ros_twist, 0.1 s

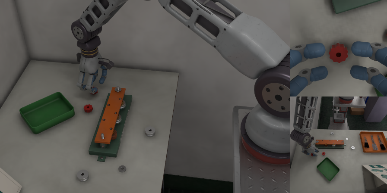R 814 -323 34, 0 1 -100, 25 97 1, 32, tips 18 -24 130, 18 24 131, -18 24 130, -18 -23 130. Base. Camera 441 735 972, 13 -73 -67, -99 -16 -2

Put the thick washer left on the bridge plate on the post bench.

twist: {linear: {x: -0.126, y: 0.026, z: 0.121}, angular: {x: -0.01, y: -0.03, z: -1.99}}
gripper: {position: 0.030}
thumb: {thumb_x: 0.000, thumb_y: 0.000, thumb_z: 0.000}
index: {index_x: 0.000, index_y: 0.000, index_z: 0.000}
middle: {middle_x: 0.000, middle_y: 0.000, middle_z: 0.000}
ring: {ring_x: 0.000, ring_y: 0.000, ring_z: 0.000}
cmd_vel: {linear: {x: 0.000, y: 0.000}, angular: {z: 0.00}}
